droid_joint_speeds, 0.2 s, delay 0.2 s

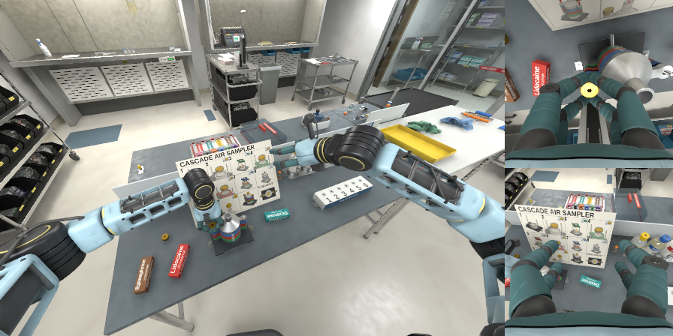R joints 55 62 -46 128 53 -63 126, 543 -159 381, 74 35 -57, 42 -91 0, 83, tips 19 -50 131, 19 49 131, -19 49 131, -19 -49 131. L joints 62 33 -78 97 66 -89 159, 460 105 136, 0 0 -100, 13 -99 0, 0, tips 19 6 131, 19 -6 131, -19 -5 131, -19 7 131. Torso joints 842. Base. Camera 137 -9 698, 73 -7 -68, -10 -100 0

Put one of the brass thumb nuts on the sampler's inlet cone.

[0.00, 0.00, 0.00, 0.00, 0.00, 0.00, 0.00, 0.26, 0.000, 0.000, 0.000, 0.000, 0.000, 0.000, 0.000, 0.000, 0.000, 0.000, 0.000, 0.000, 0.07, 0.01, -0.09, -0.01, 0.06, 0.06, -1.03, 1.00, 0.000, 0.000, 0.000, 0.000, 0.000, 0.000, 0.000, 0.000, 0.000, 0.000, 0.000, 0.000, 0.000, 0.000, 0.000, 0.00]
